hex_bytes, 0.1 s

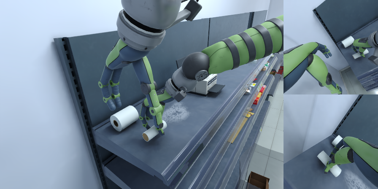R 14 339 448, -8 100 1, -91 -8 41, 18, tips 16 17 147, 15 63 144, 7 37 68. L -32 163 280, 0 100 0, 73 0 -68, 108, tips 15 21 143, 23 -102 144, 6 -103 144. Camera 384, -4 41 91, 100 10 0

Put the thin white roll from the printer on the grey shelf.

8037F1847800800800F96800800800800800800800800800800800800800800800140800800800800800800800800800
